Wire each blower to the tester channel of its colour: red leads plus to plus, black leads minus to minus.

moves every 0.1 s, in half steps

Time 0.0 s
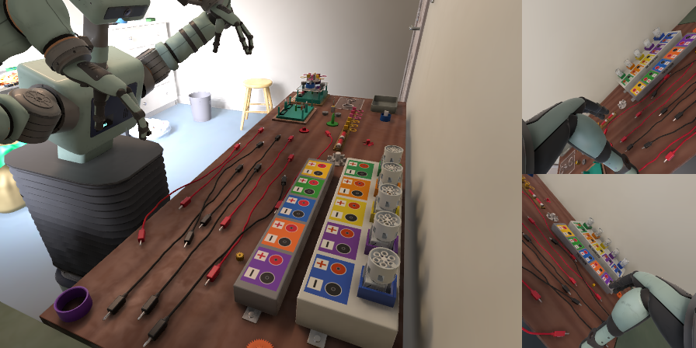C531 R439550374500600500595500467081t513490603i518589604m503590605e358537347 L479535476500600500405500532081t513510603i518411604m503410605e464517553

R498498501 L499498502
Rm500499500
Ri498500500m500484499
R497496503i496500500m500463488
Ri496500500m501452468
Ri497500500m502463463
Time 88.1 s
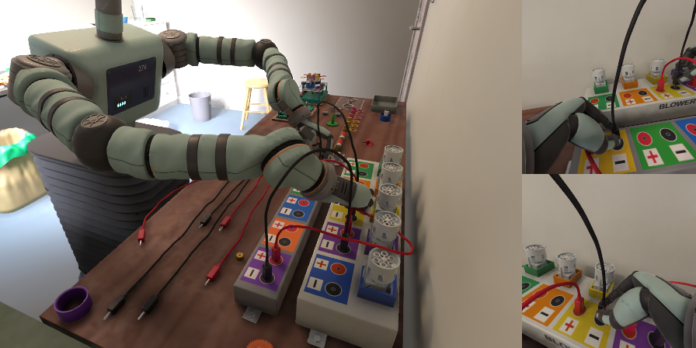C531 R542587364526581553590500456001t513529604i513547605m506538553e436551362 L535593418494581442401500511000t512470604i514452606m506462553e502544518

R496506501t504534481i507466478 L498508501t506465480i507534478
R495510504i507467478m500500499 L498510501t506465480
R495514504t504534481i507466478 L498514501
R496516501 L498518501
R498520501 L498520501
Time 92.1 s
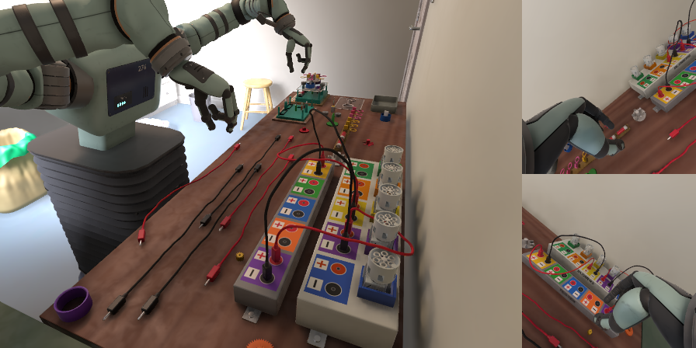C531 R482549373507598516593500462011t513522605i513556605m505537562e392519341 L526549482494598484407500537011t513477605i513444605m506464562e481515568

B489482500
L492494494 B483470501
B477460500
B473453500
B470450500
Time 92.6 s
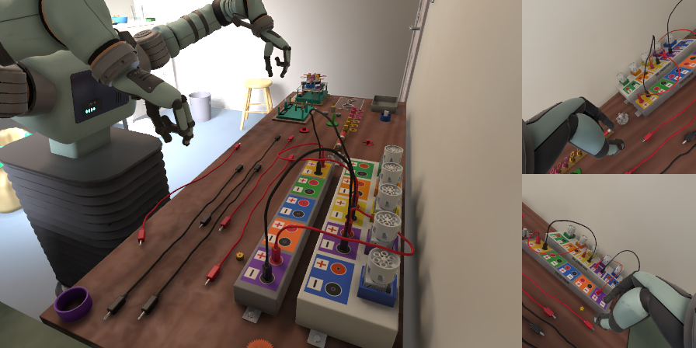C531 R464549358507598516593500463011t513522605i513556605m505537562e375519329 L508549468494599484407500537011t513477605i513444605m506464562e465514556

B471450501
B473454500
B477461500
B483470500
B489481500
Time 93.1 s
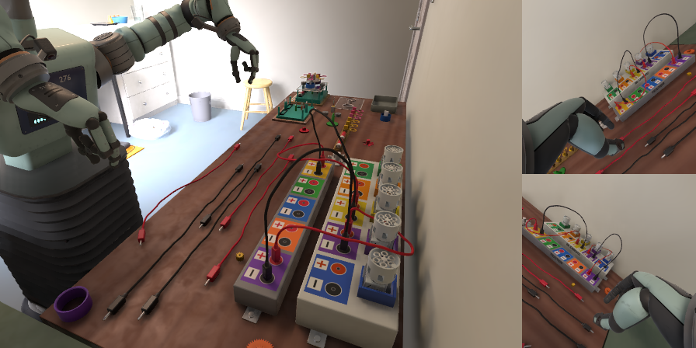C531 R444549343507598517593500463011t513522605i513556605m505537562e355519312 L488549452494599484407501537011t513477605i513444605m506464562e444515539

hold
hold
hold
hold
hold
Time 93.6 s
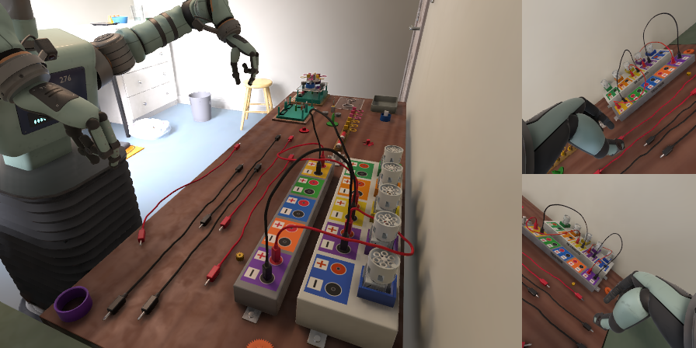C531 R444550344506598516593500463011t513522605i513556605m505537562e353519311 L488550453494598484407500537011t513477605i513444605m506464562e442515538

hold
hold
hold
R495512525485492500500 L492514517512498497500
R488526545473486502500 L482528532524498491500
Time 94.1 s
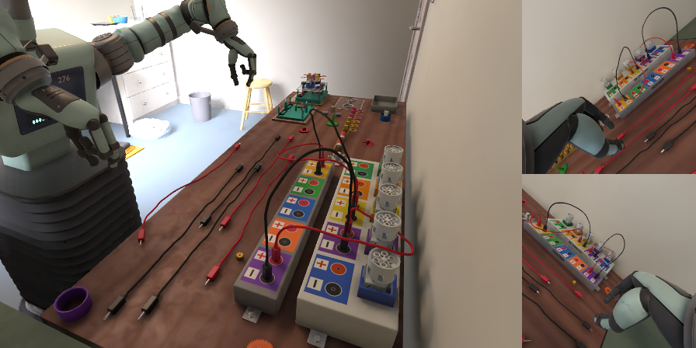C531 R443552346506599510594498466011t513522605i513556605m505537562e354519311 L487552455496599490407500536011t513477605i513444605m506464562e442515538

R485532555469484501500 L480536537530498487500
R485536555467482501500 L481540535530498489500
R488542550467482501500 L482544532530496489500
R489546547467482501500 L484546530530496489500
R488548545467482501500 L483550526532496488500
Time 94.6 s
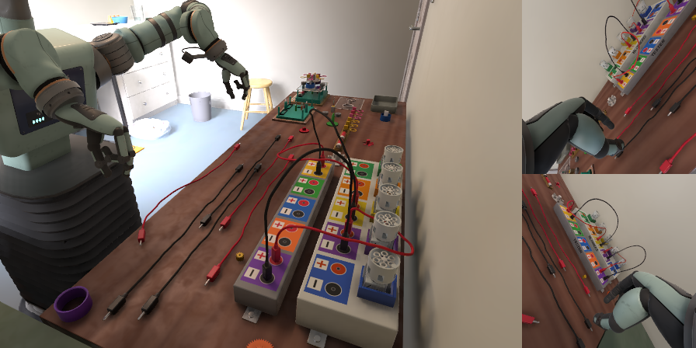C531 R440564359506598479598491484011t513522605i513556605m505537562e365521313 L483565465507598518406500534011t513477605i513444605m506464562e442516539

R487550541468482503500 L484552524532498488500
R488552537468482503500 L485554521532498488500
R489554534467482501500 L486556517533496490500
R491558532467482501500 L489556514530496489500
R491560528467482501500 L491558511530498489500
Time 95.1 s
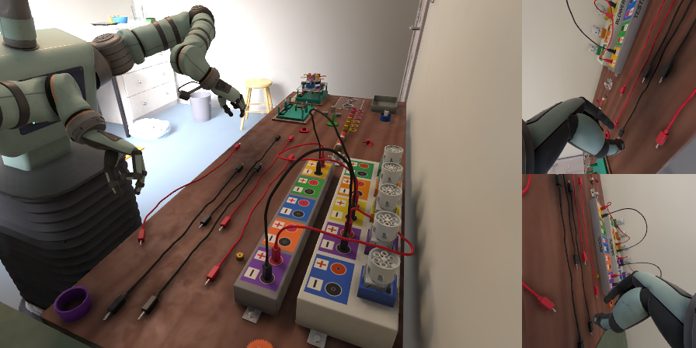C531 R438579367510587451600491504011t513522605i513556605m505537562e381528319 L480580471516587546405501531011t513477605i513444605m506464562e449520531

R492560523467482501500 L490560509532498488500
R492560517470484503500 L492560507532496488500e539526436
R494562514470484503500 L495560504530496489500e537528427
R493564512469482501500 L494558502528498490500
R494558508475486501500 L494552502521498492500
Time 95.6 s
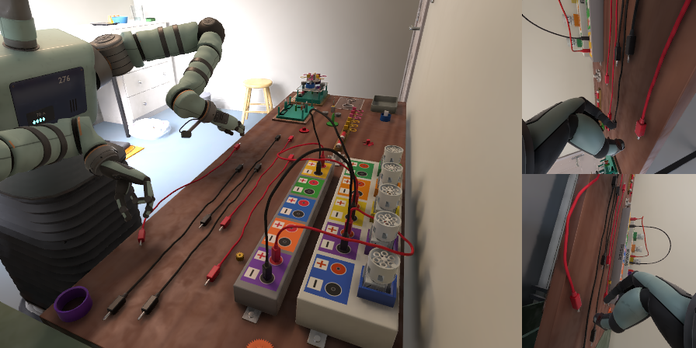C531 R437597371518569430597497522011t513522605i513556605m505537562e393541326 L479597473523569569404502529011t513477605i513444605m506464562e459528514

R495546504485492500500e513534515 L496542501513498496500
R495526504494496500500 L496522501
R496506501 L496504499
hold
hold
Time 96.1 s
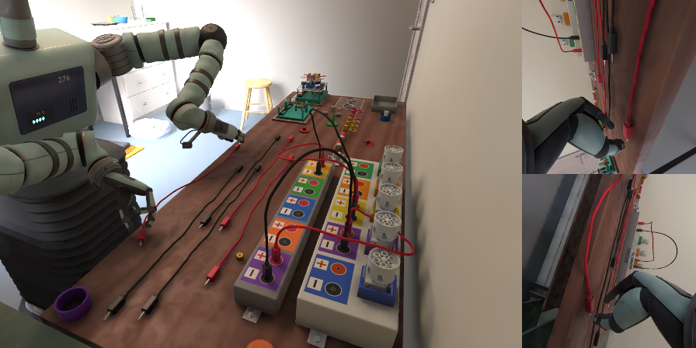C531 R437601371520565427597498525011t513522605i513556605m505537562e395546328 L479602473523566572404502529011t513477605i513444605m506464562e461531509

hold
hold
R498498501
R500498500 L498496499
hold
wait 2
